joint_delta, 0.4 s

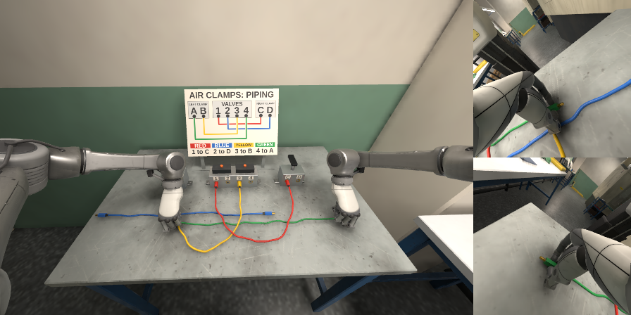R joints 73 70 -102 83 -66 89 20, 474 -398 0, 0 0 -100, -100 0 0, 3, tips 18 37 120, 19 64 121, 7 47 73, -11 45 65. L joints 74 55 -97 90 -64 86 42, 471 226 1, 1 0 -100, 100 1 1, 5, tips 17 -34 120, 20 -62 121, 7 -47 72, -11 -45 64. Torso joints 718. Base. Camera 140 -2 578, 78 -2 -63, -2 -100 0

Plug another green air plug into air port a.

R501502501501501501499497t502525491i504477489m500501496r500502496 L500499500501503504500495t503473490i504520488m500499496r500498497 B500500500
